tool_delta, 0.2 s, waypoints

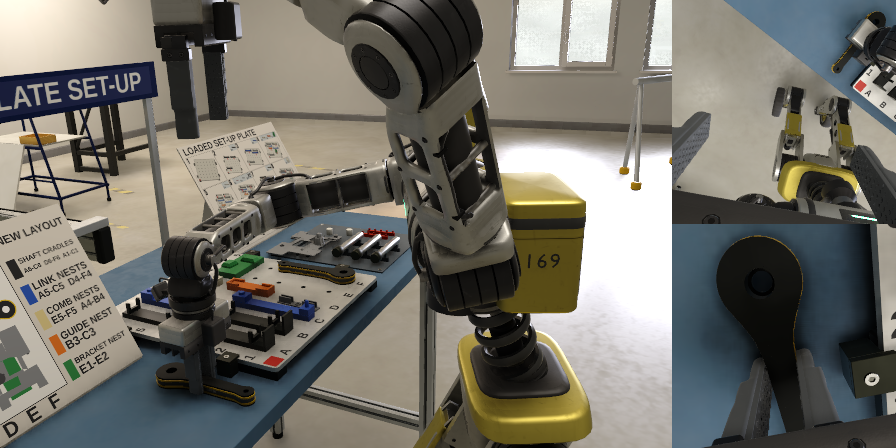R -230 527 835, 0 100 1, 46 0 89, 20. L -143 90 649, 0 100 0, 6 0 100, 110. Base. Camera 1403, -1 31 95, 100 4 0

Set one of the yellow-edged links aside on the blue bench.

R500500500500500500515
